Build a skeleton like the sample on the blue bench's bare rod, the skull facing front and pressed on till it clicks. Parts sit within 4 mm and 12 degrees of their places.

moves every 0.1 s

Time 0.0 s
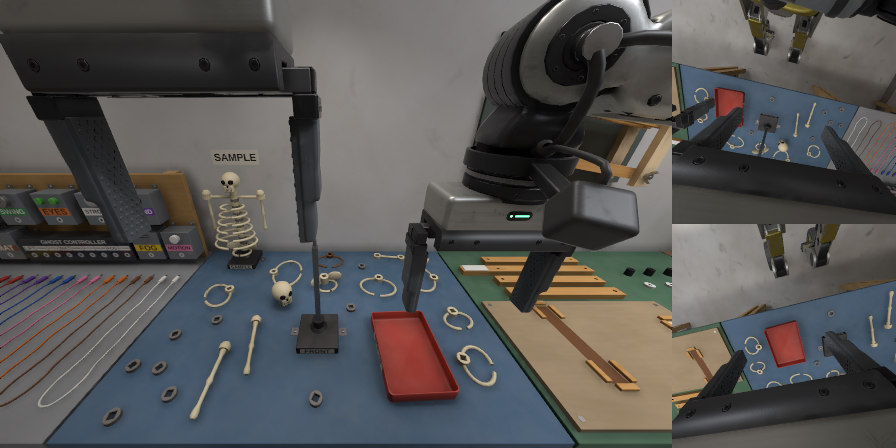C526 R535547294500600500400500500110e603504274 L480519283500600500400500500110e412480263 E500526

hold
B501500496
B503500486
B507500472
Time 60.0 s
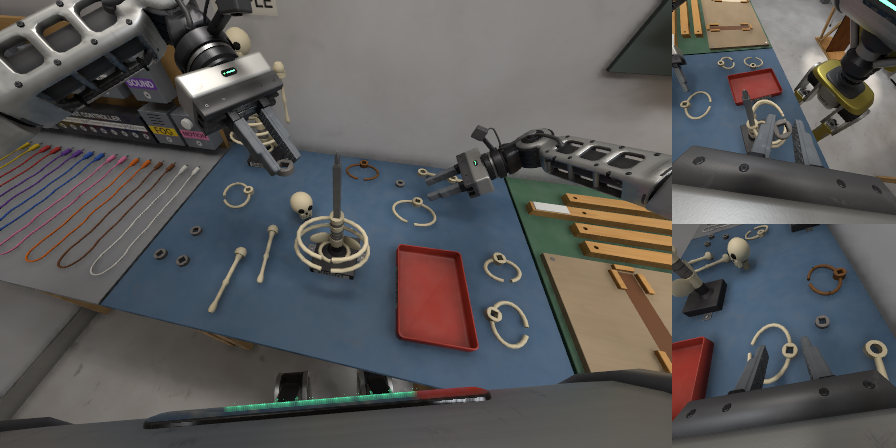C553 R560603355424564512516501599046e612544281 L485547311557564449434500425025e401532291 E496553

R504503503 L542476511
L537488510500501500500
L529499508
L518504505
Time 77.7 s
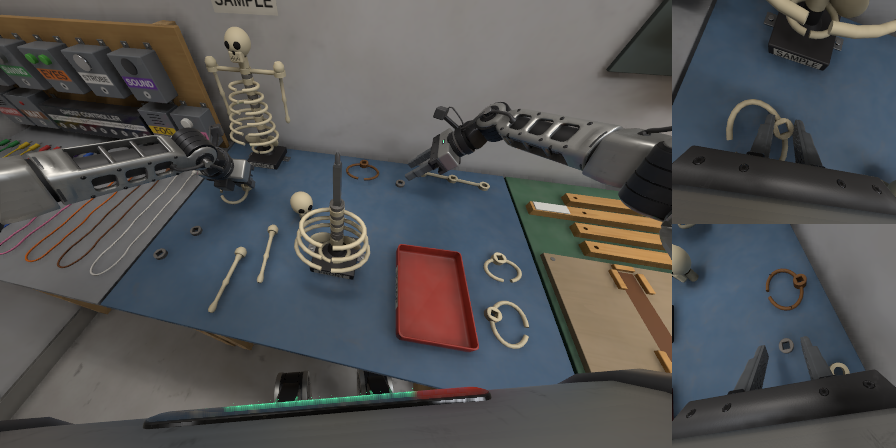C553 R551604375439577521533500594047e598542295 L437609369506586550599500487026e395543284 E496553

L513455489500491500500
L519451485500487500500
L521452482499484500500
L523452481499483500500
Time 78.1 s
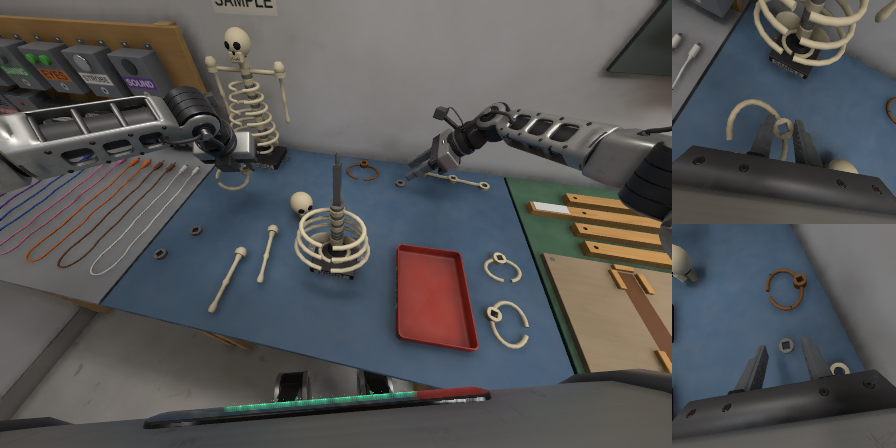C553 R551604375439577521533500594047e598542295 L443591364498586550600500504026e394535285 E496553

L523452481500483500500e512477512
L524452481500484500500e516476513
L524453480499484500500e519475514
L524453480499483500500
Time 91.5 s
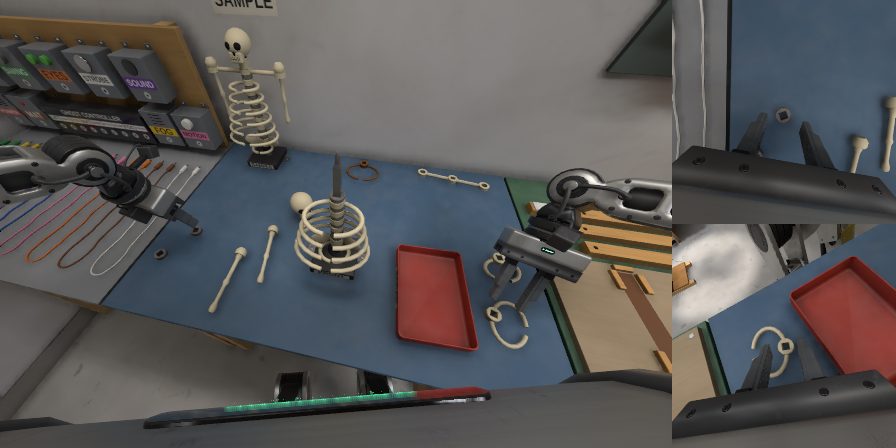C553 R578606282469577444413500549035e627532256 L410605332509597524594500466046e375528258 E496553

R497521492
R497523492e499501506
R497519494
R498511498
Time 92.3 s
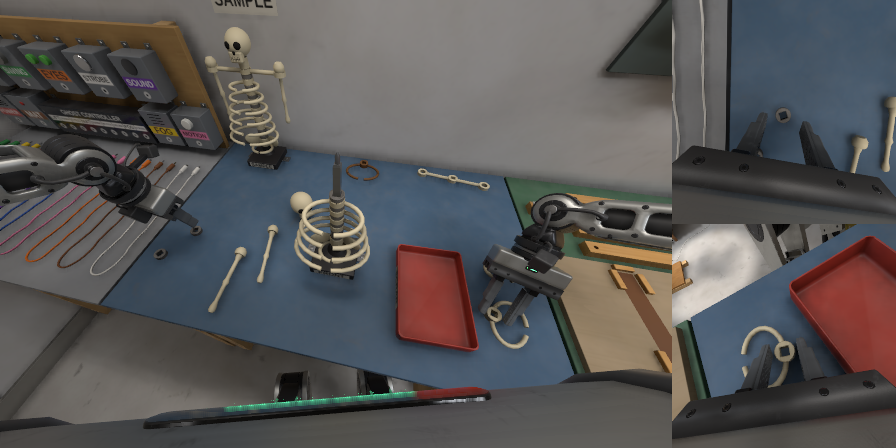C553 R577615279468577444413500550035e626533259 L410605332509597524594500466046e375528258 E496553

hold
R500501500
hold
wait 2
R499491500
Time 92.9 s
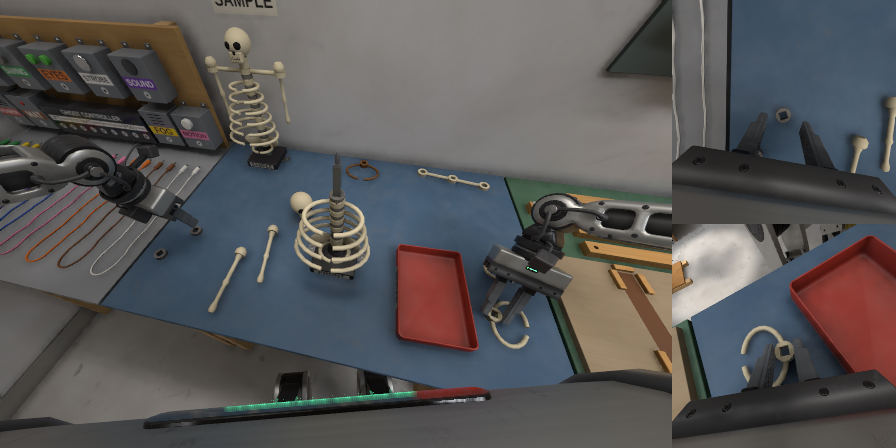C553 R577615279468577444413500550026e626533259 L410605332509597524594500466046e375528258 E496553

R497479501500501500500
R487467506500506500500
R477461510500512500500
R469460514500516500500
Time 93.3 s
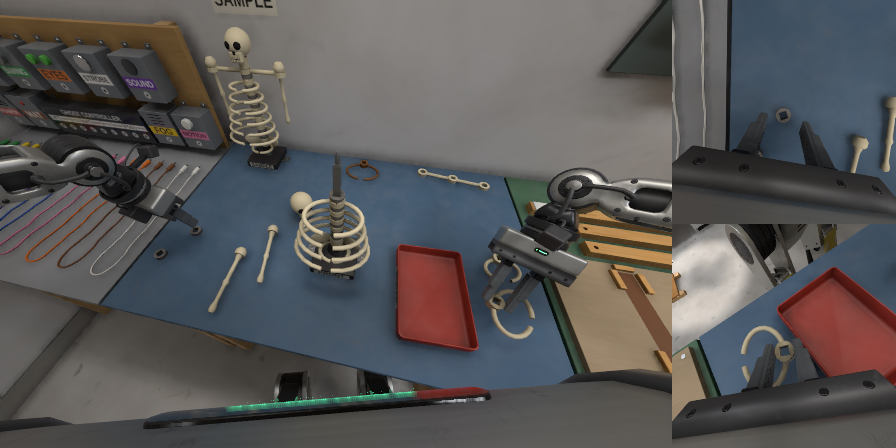C553 R570601282462577449420500560026e627531255 L410605332509597524594500466046e375528258 E496553

R464463516500518501500
R462465517500519501500
R462465518500519500500
R463465518500519500500
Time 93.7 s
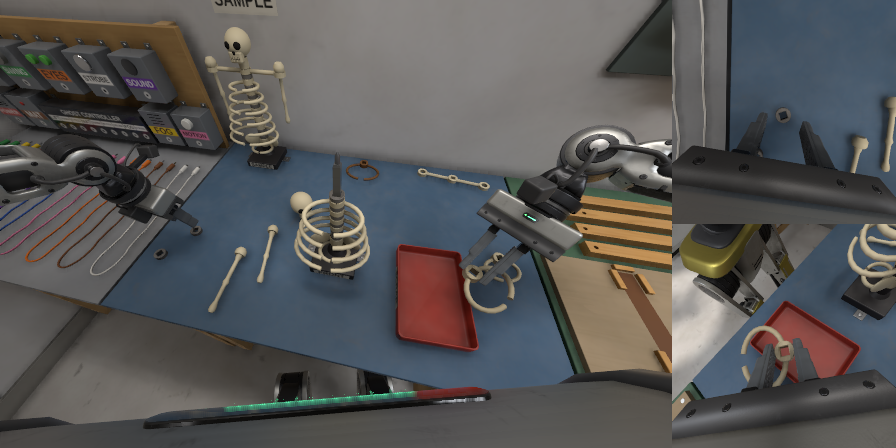C553 R554585290449577461439500579026e627529256 L410605332509597524594500466046e375528258 E496553

R463465518500520501500
R463465517500520501500
R463465517500519500500e494488514
R463465518499519500500
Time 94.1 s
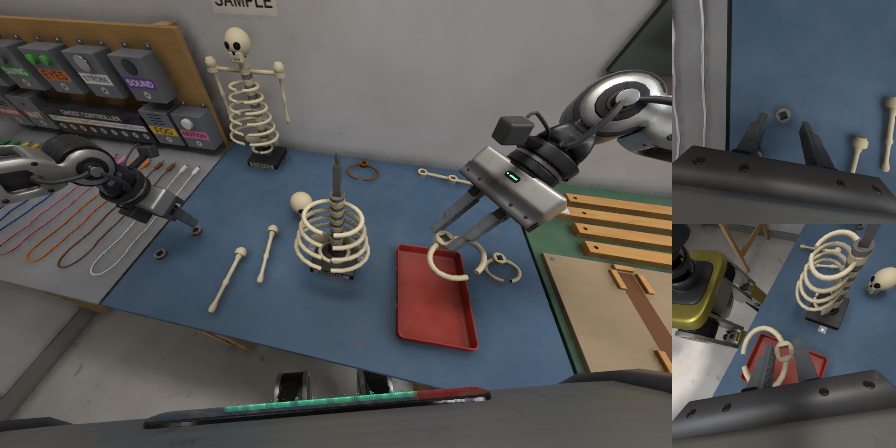C553 R538570297440577477464500593026e625526261 L410605332509597524594500466046e375528258 E496553

R464465519500520500500
R464465518500520501500
R465465518500519501500
R464465518500519500500
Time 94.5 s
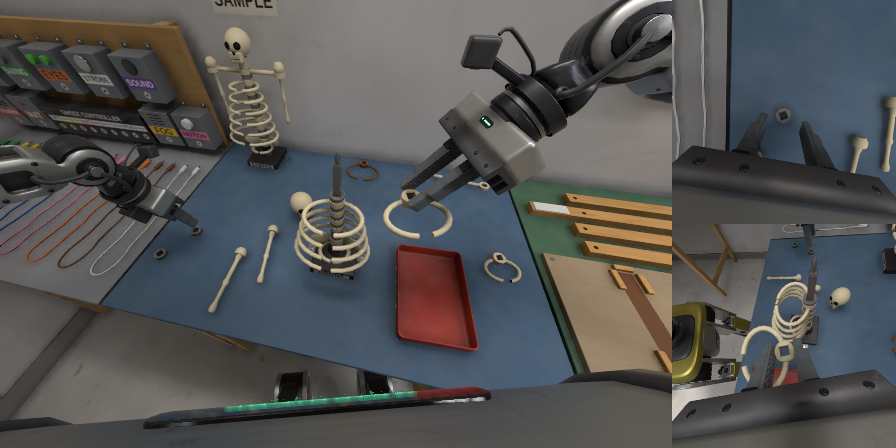C553 R525557304436577493489500599026e621519270 L410605332509597524594500466046e375528258 E496553

R464466519500519500500
R461469520500519501500e475470526
R459474520500517501500
R463485518500512500500
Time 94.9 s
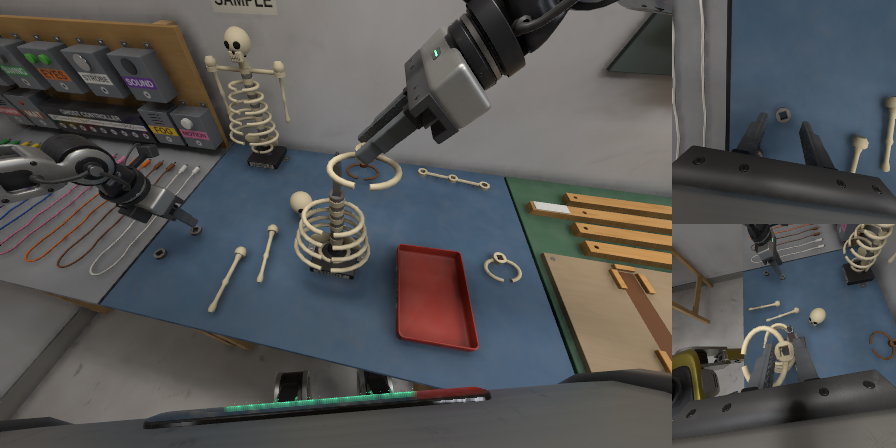C553 R508543312437577510515500599026e610507282 L410605332509597524594500466046e375528258 E496553

R470497514500507500500
R481503509
R490503505
hold
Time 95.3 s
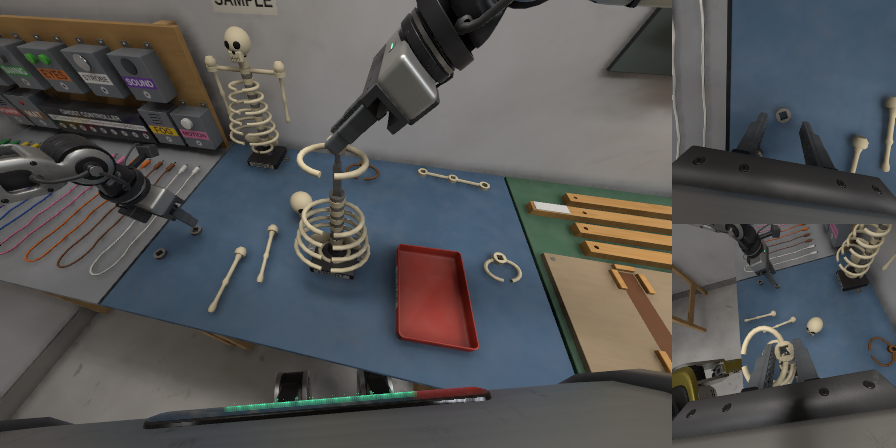C553 R499543317437577514521500598026e602503288 L410605332509597524594500466046e375528257 E496553

R499501500
hold
hold
R501509500 L500505501
R501518500 L501510501
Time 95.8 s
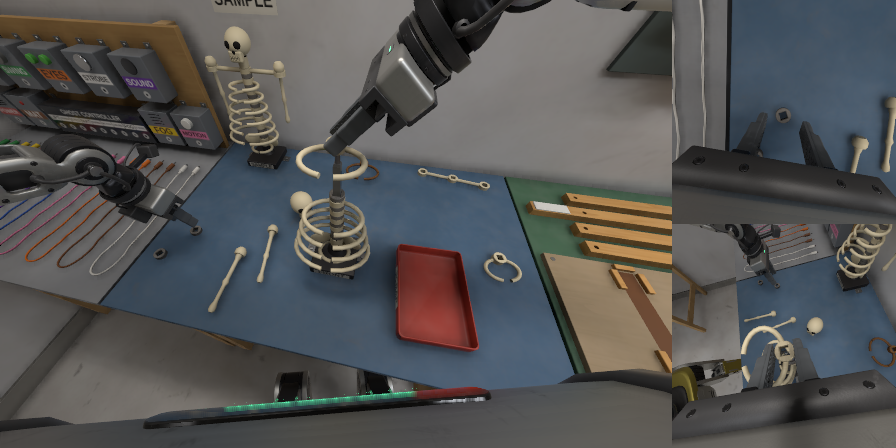C553 R499543317437577514521500598026e602503289 L410605332509597524594500466046e375528258 E496553

R501523500 L502516502
R501524500 L502519502
R500530500 L501519502500501500500
R500535500e499510505 L500516502
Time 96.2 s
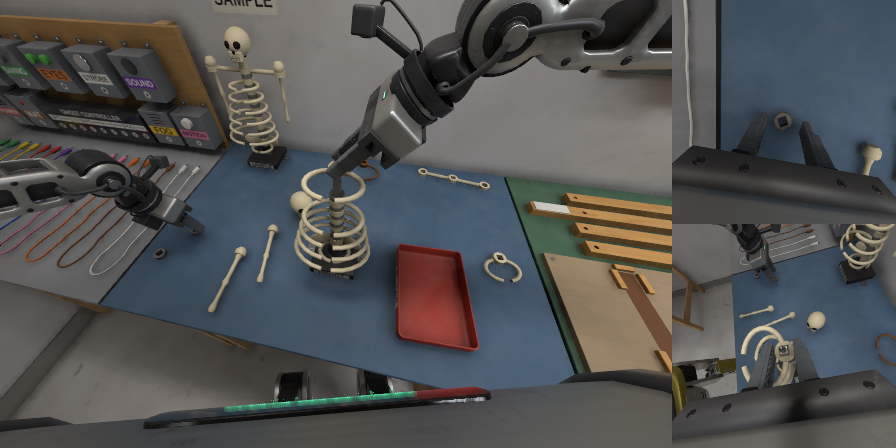C553 R499554317437577514521500598026e603508290 L411612333509597524594499466046e376531261 E496553

R500529499e499507504 L500511501
R500518499 L500505501
R500508500 L501502500
hold
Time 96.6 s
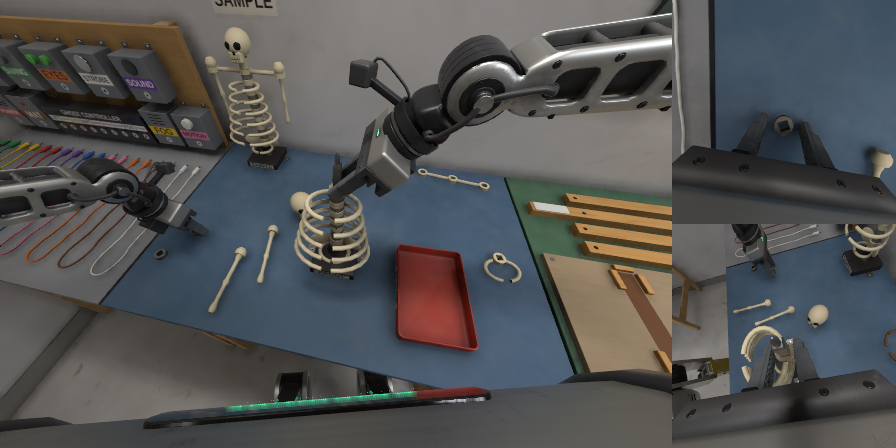C553 R499565317437577514521500598026e602511291 L411616333509597524594500466046e377532262 E496553

hold
R500501500500500500520 L500500500500500500460
L500500500500500500460
L500501500500500500475
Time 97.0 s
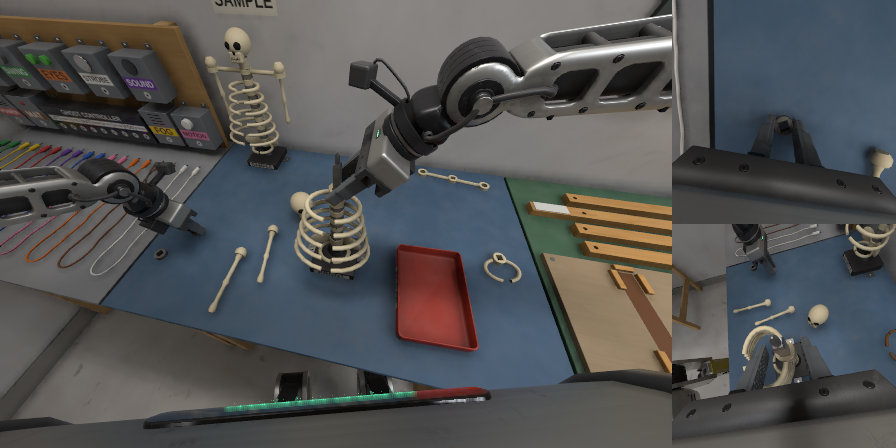C553 R499565317437577514521500598045e602511291 L411616333509597524594500466025e377532262 E496553

R500499500
hold
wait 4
R508495499 L500491500
R517489497 L503479499
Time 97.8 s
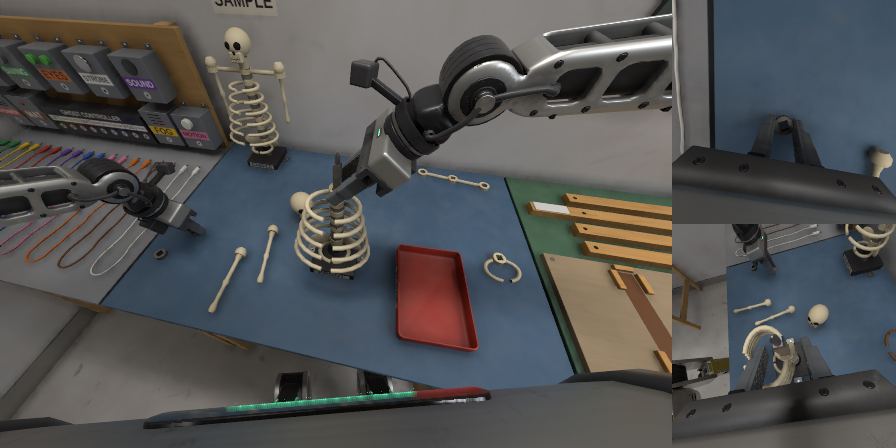C553 R500564317437577514521500598046e604511290 L411615333509597524594499466025e377532261 E496553

R525485495 L514467498500502500500
R530487494 L525461496500503501500
R537499496500499500500 L534460494500504501500
R543512497499498500500 L540463493500506500500e505485509
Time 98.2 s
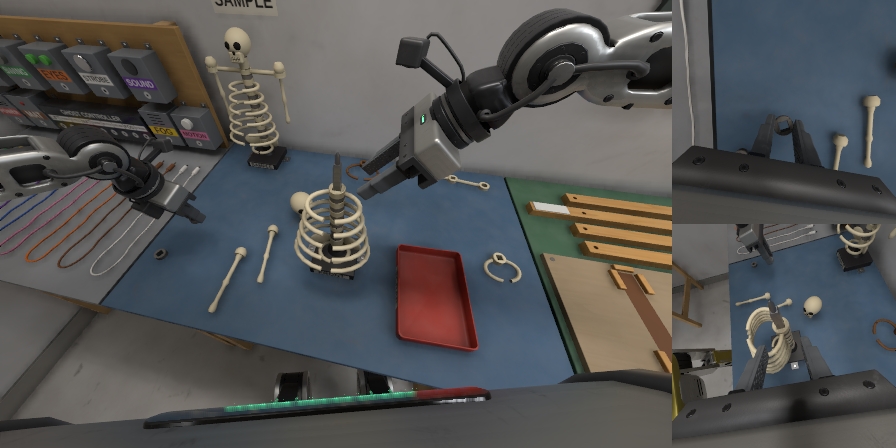C553 R513560315437576514521499598046e614514280 L421600331509597524592501462025e376527261 E496553

R548521497499497500500 L543465493500506499500
R549525498500497500500 L543465493500506500500
R549526498500498500500 L543465492499506500500
R549527499500498499500 L543465492499506500500
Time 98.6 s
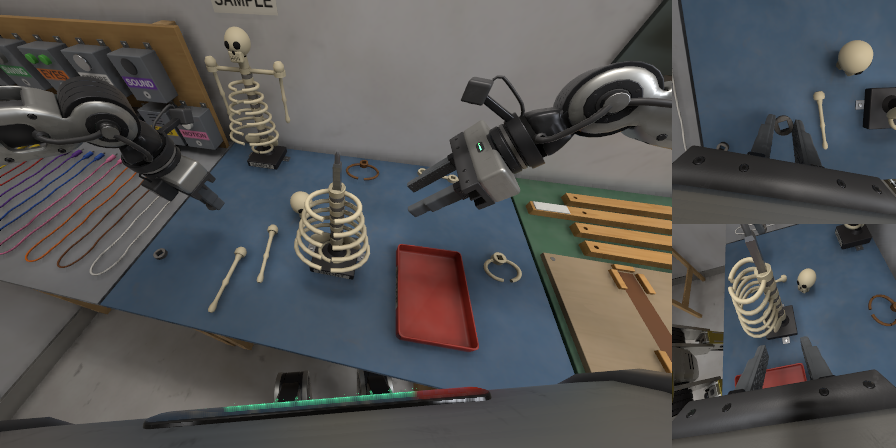C553 R534569314436576511517500599046e625524262 L439584328512597523589500454025e380521267 E496553

R549527499500497499500 L543465493500506500500
R548526498500497500500 L543464493500506500500
R548526498500497500500 L543464493500506499500e521478521
R549526499500497499500 L543465492500506499500
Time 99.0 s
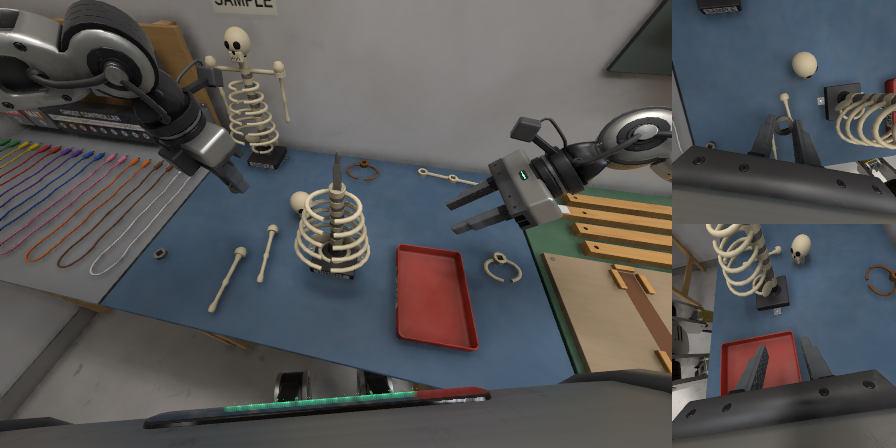C553 R552579313436576509514500599046e628528248 L455571325513597522585500447025e388513276 E496553

R549526499500497499500 L542465493500506500500
R549527498500497500500 L542465493500506500500
R549527498500497500500 L543465493500506499500
R548526499 L544466492500506499500
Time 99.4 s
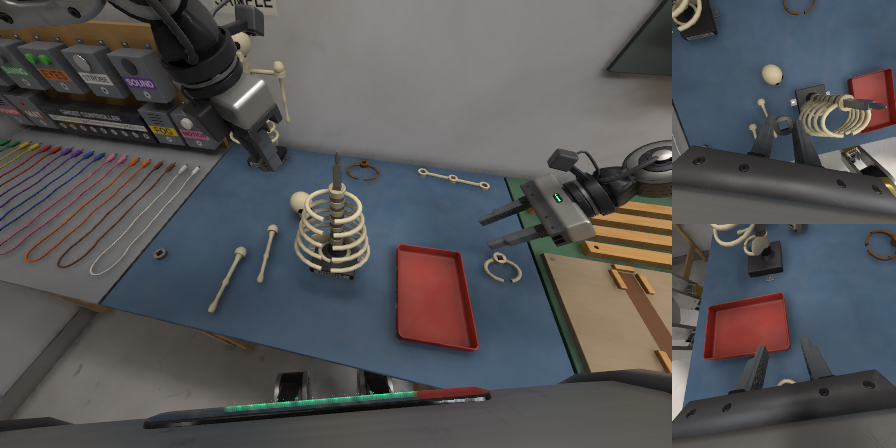C553 R573591312436576506510500600046e629529242 L473556322515597521580500440025e399504285 E496553

R547525499500498499500 L545470492500505500500
R544524499500497499500 L546475492500505500500e539479514
R533519499 L542487493e535484511
R522513500 L534498494500502500500
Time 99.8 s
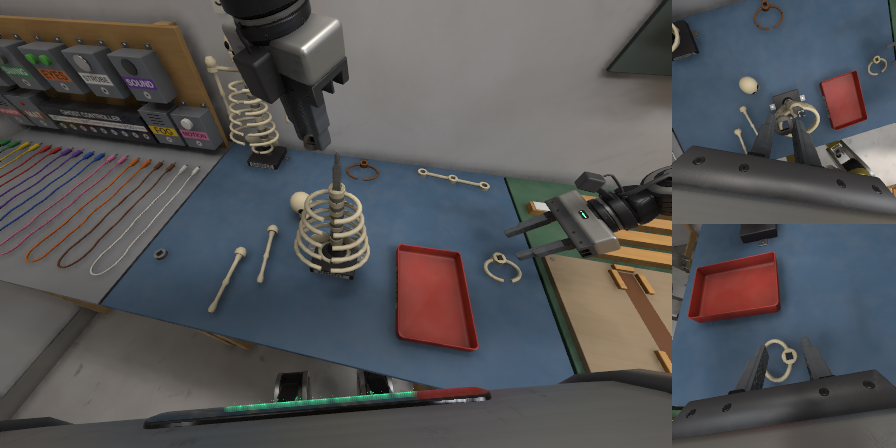C553 R592601312436577504507500600046e629530244 L492544318517597520575500434025e415496291 E496553

R512507500 L521503497
R506503500 L511502499
R502501500 L504502499500500499500
hold
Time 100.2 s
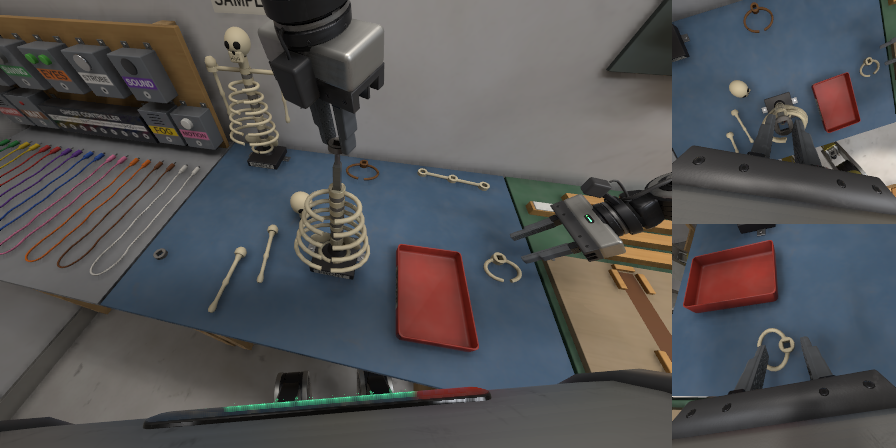C553 R597604311436577504506500600046e629530244 L501544317517597519574500433025e421495293 E496553

hold
hold
R498504500 L499508500
R495510500 L499517501
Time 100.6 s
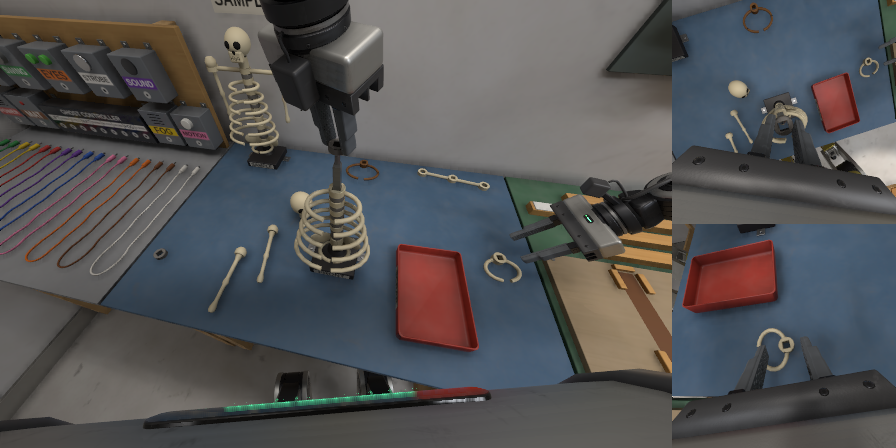C553 R597604311436577504506500600046e629530245 L501546317517597520574500433025e420496293 E496553

R492516500500499500500 L500521501
R491519501 L500521501
R493518501 L500525500
R495516500 L500528500
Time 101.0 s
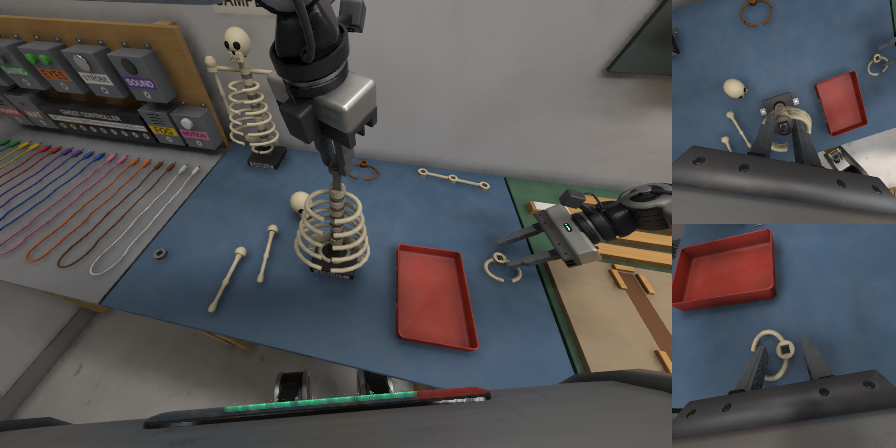C553 R594612312436577503505500600046e628531249 L501555317517597519574500433025e420500295 E496553

R497511500 L500523500
R498506500 L500514500
L500506500
R500501500
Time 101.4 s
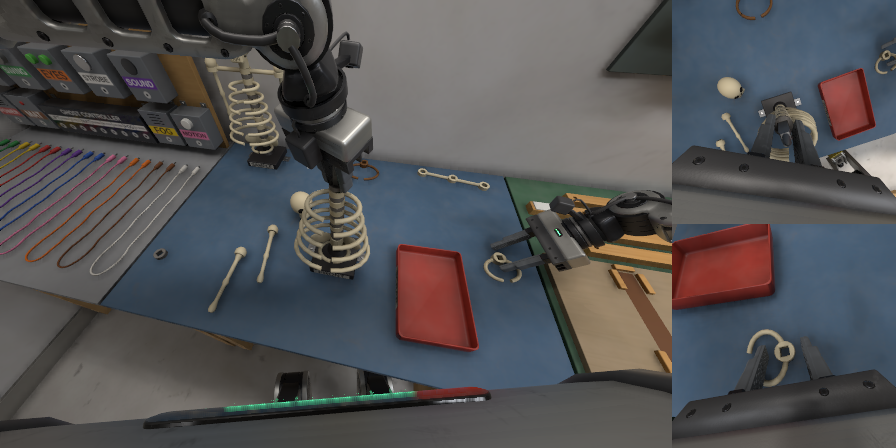C553 R593615312436577503505500600046e628532250 L501562317517597519574500433025e420503296 E496553

hold
R500500500500500500460 L500501500499500500520
R500500500500500500460
R500500500500500500463
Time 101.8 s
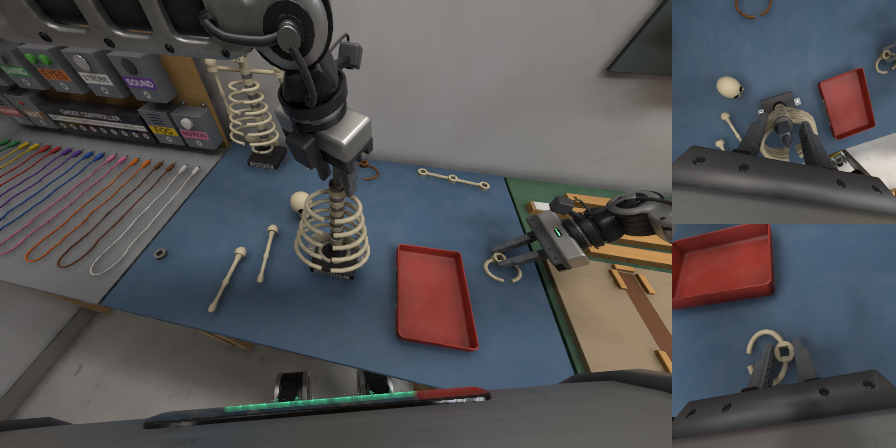C553 R593615312436577503505500600026e628532251 L501562317517597519574500433045e420503296 E496553

hold
R500501500
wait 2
R500490500 L494494493
R497479500 L488488486
R485467501 L482484482501501500500
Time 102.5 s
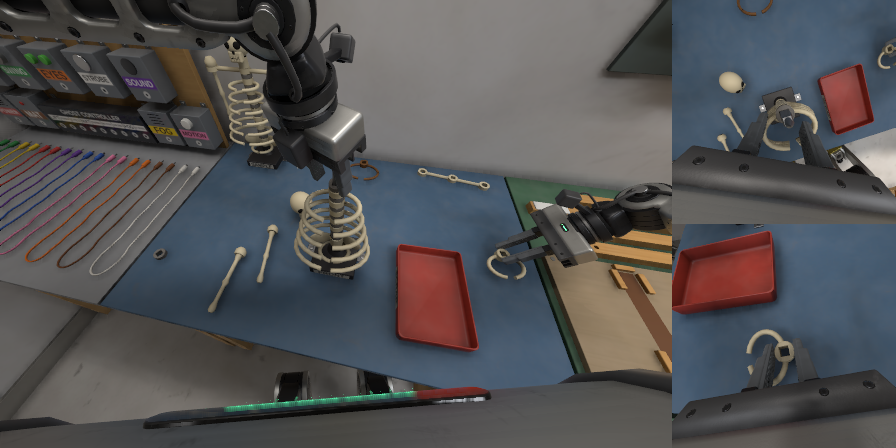C553 R592609312436577503506500600026e628531248 L497559313518597519574500433045e417502294 E496553

R472461502500501501500 L478487483501502500500
R463460502500502500500 L470498490501506498500
R458463502500502500500 L461510496503510497500e454515477
R455464503500502500500 L453519501504513496500e446524469
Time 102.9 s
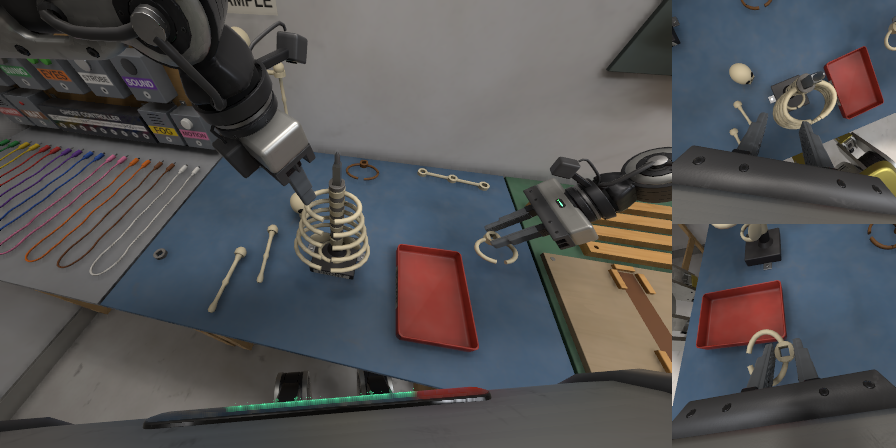C553 R575593313436577505508500600026e629529243 L483560310523595521566500425045e403504287 E496553

R455464503500503501500 L451523504504515495500e447531463
R455464502500503501500 L450525505503516495500e451533457
R455465502500502501500 L450525505503516495500e458531453
R456465502500502500500 L451525504503516495500e466527452
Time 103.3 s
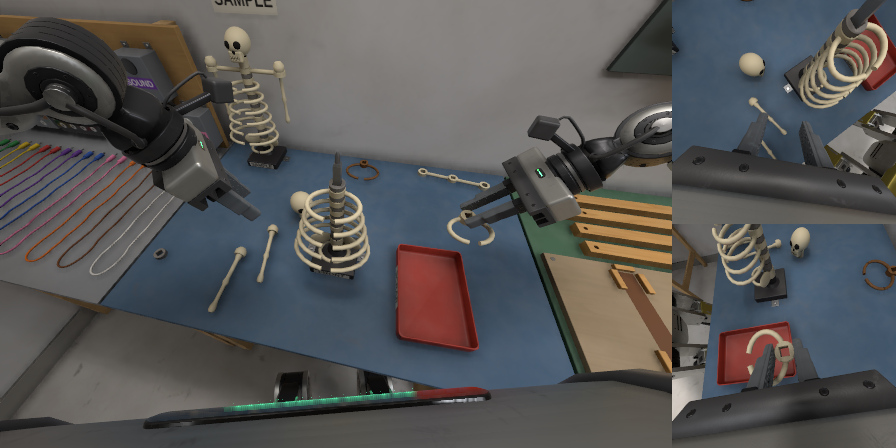C553 R556577314436577508511500599026e629529247 L462570312535592518547499412045e381517269 E496553

R456465503500503500500 L450525504503516495500
R455465503500503501500 L450524504503516494500
R455465503500503501500e490487532 L450524504503516494500
R456465502e488483534 L450525504502517494500
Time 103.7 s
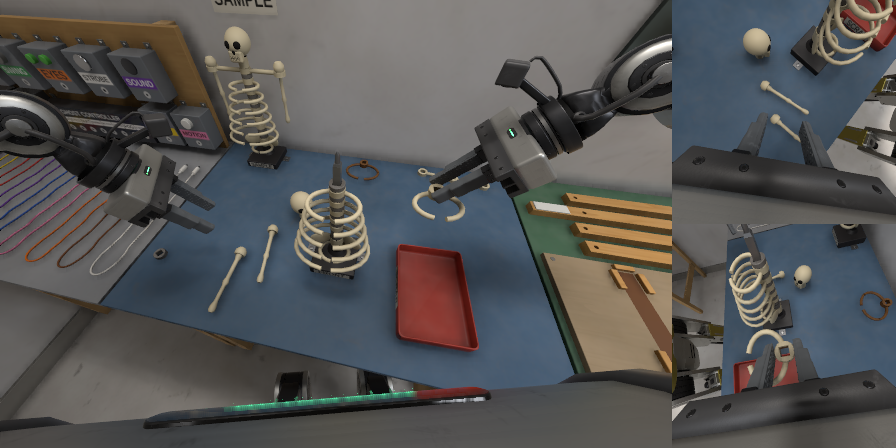C553 R537562315437577510516499599026e626525259 L440581313547587512526499403045e372526251 E496553

R456465502499502500500e484481537 L450524503502517494500
R455465503499503501500e480478537 L450524503502516494500
R455466503500503501500 L450524503501516494500
R454469502500502500500 L450524503501517494500
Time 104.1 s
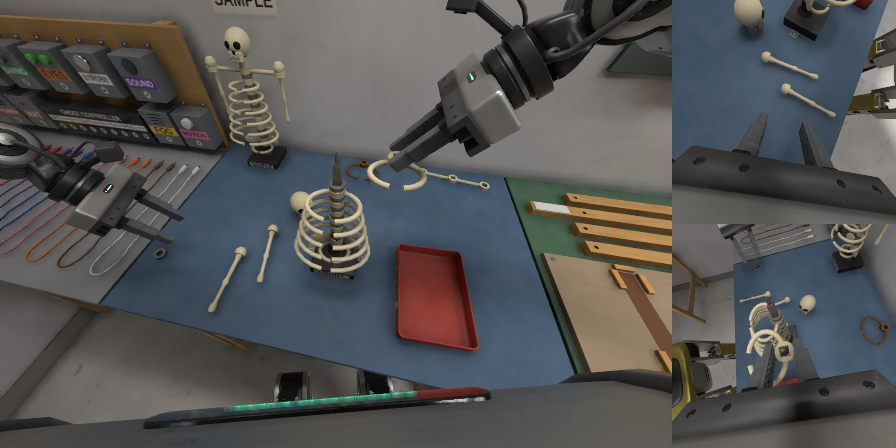C553 R520549316437577512519500598026e618516275 L422590315556583502506499400045e371529246 E496553

R453475503500502500500 L451524503501517494500
R457486503 L451524503500515494500
R464497502500501501500 L454523503500513495500
R477502501 L463518502500508497500
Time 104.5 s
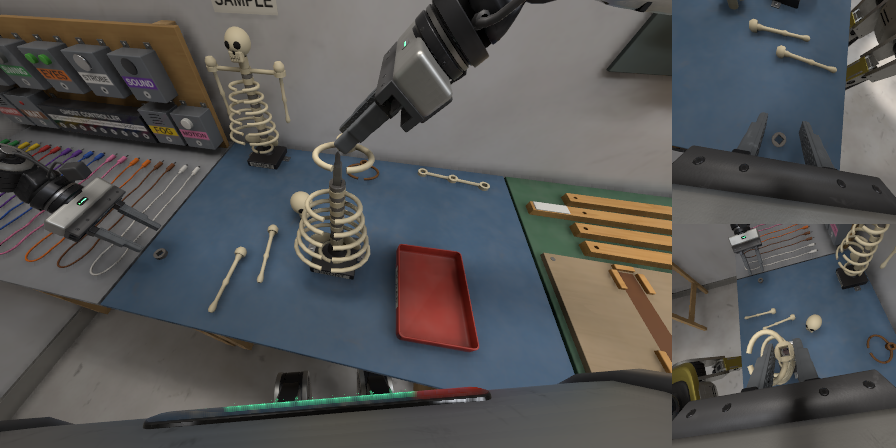C553 R502543317437577513520500598026e605508288 L401600316563577489483500401045e374534254 E496553

R488503500 L474513502500504499500
L485508501
L493504501500501501500
hold
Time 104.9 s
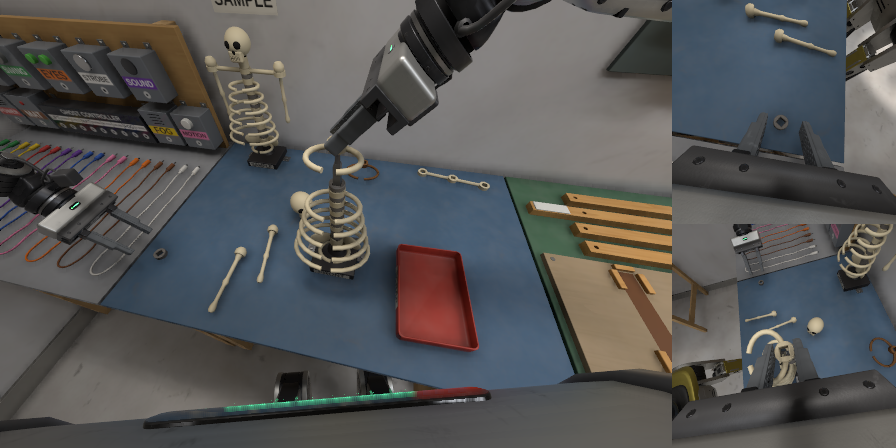C553 R499543317437577513521500598026e603507290 L393604316563576487479500402045e375536258 E496553

R500500500
hold
hold
R500507500 L502505500
R500515500 L504510499
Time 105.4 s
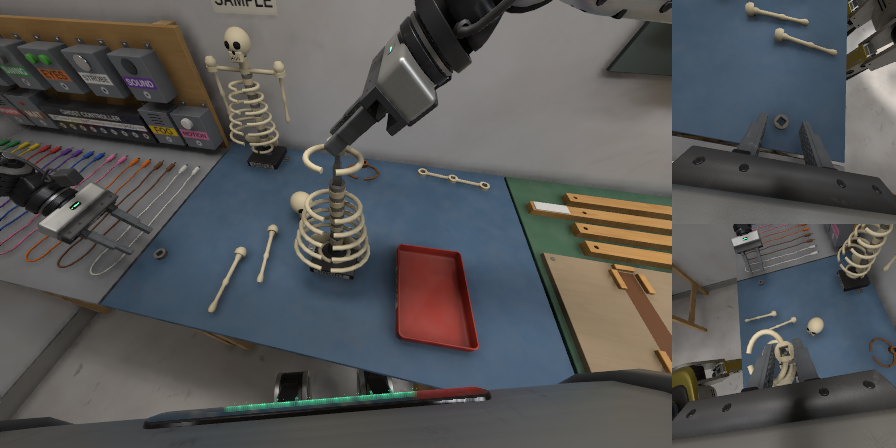C553 R499544317437577513521500598026e603508290 L393604316563577487480500402045e375536258 E496553

R500519500500501500500e501503500 L507516499
R501520501 L508519499e502505504
R500521500 L507519499e503503505
R500523500 L505515499
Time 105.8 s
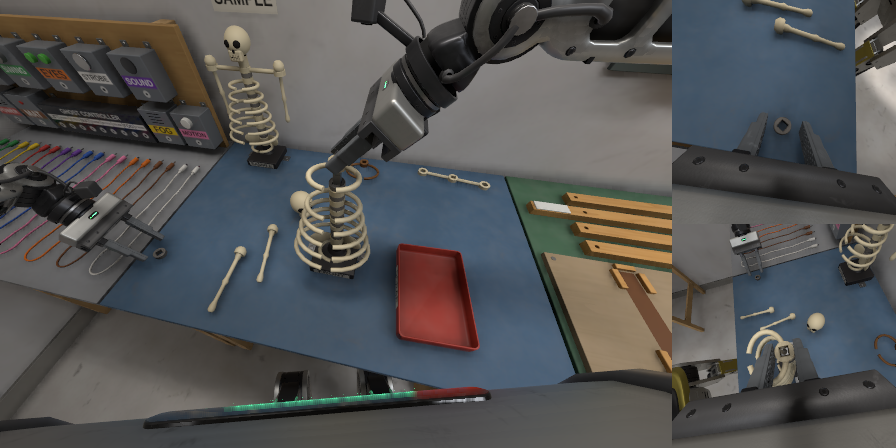C553 R499553317437577514521500598026e603510290 L396612316563577487479500402045e376538260 E496553

R500518500 L503511499
R500513500 L501507499
hold
hold
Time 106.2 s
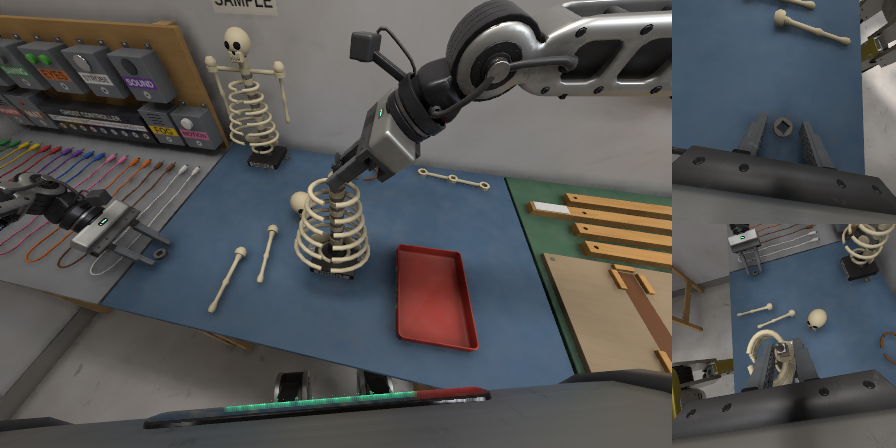C553 R499559317437577514521500598026e603512291 L397615315563577487479500402045e377540260 E496553

hold
R500501500500500500520 L500500500500500500460
L500500500500500500460
L500501500500500500467
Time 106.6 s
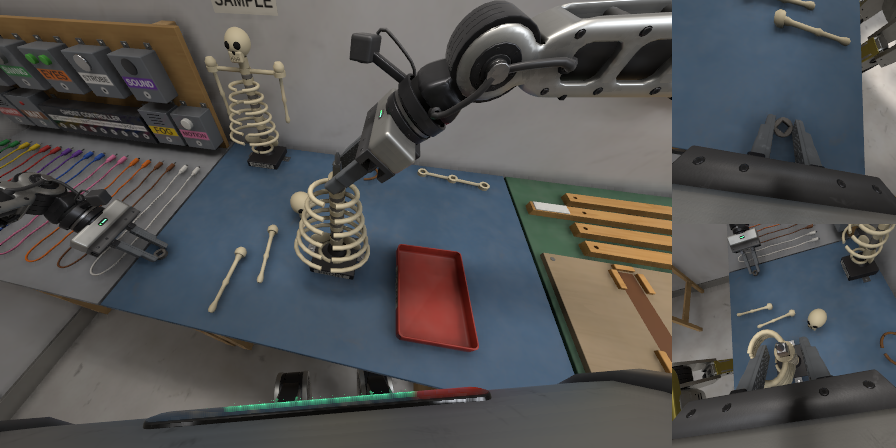C553 R499559317437577514521500598046e603512291 L397615315563577487479500402025e377540260 E496553

hold
hold
hold
hold
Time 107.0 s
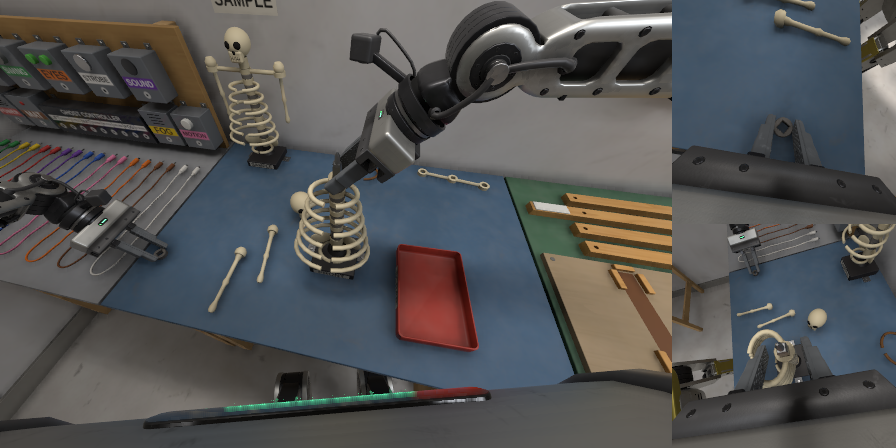C553 R499559317437577514522500598046e603512291 L397615315563577487479500402025e377540261 E496553

hold
hold
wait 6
R508494498 L501491500
R518488496 L503480500
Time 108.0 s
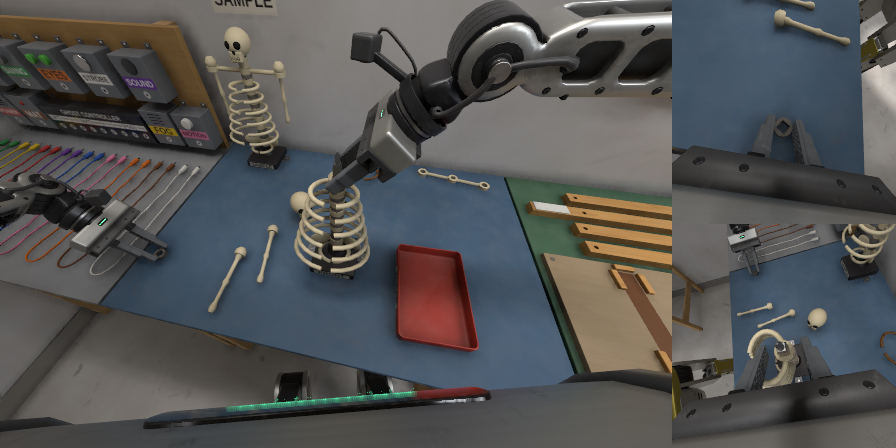C553 R500558317437577514521500598046e604512290 L397614315563577487479500402025e377539260 E496553

R525485496 L515468501500498500500
R528488498500501500500 L528463501500496500500
R532498508500503500500 L538463501500494500500
R536511520500506500500 L543466501500493499500
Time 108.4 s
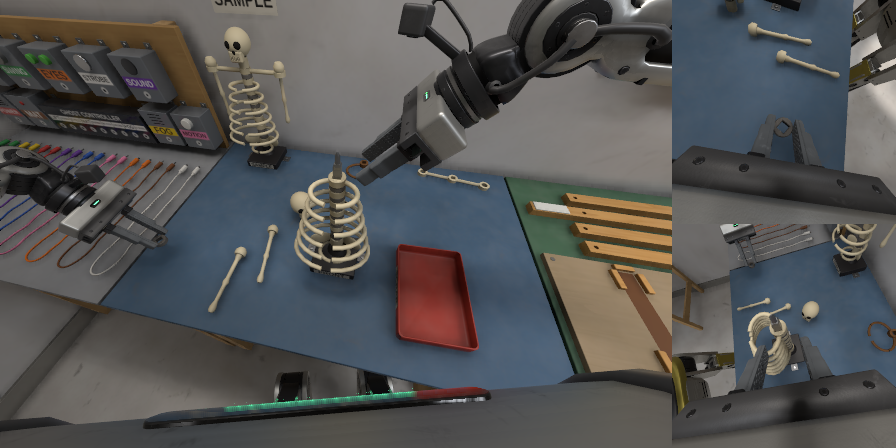C553 R512554317437576515524500597046e613514281 L408600316563577490485500401025e373533253 E496553

R539521528500509500500 L545467501500493499500
R540525531500510499500 L545468501500493499500
R540526532500510499500e511509484 L545468501500492499500
R540527533500510500500 L545468501500492500500e499491501
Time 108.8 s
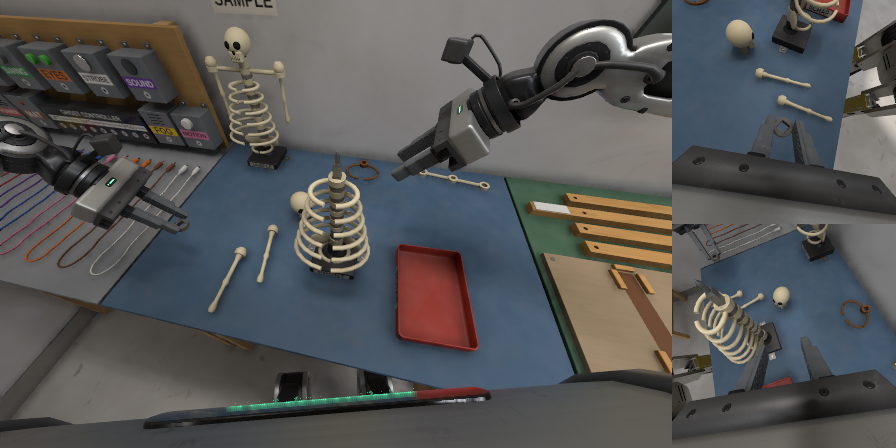C553 R529563330440577523537500593046e619520273 L427586316564577497496500400025e372530250 E496553

R541526533500511500500 L546468501500493500500e501490505
R541527532500511500500 L546468501500493499500e503491509
R541527532500510500500 L545468501499493499500e504492513
R540526532500510500500 L545468501499493500500e506489517
